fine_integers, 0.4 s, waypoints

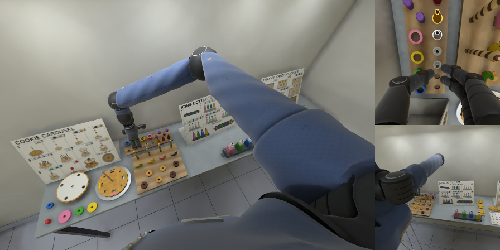R 724 164 68, 0 0 -100, -100 -7 0, 13, tips 0 -19 177, 15 17 178, -15 17 178. Base. Head -15 50. Camera 140 -15 886, 61 -17 -77, -26 -97 1
72353,16384,6809,-22950,21389,23,1300,0,-1853,17682,1517,1670,17828,-1517,1723,17768,0,0,0,-2600,8737

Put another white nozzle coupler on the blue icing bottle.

72414,16248,4485,-22947,21390,23,1350,0,-1850,17687,1517,1656,17832,-1517,1731,17764,4,-4,-6,-2574,8738
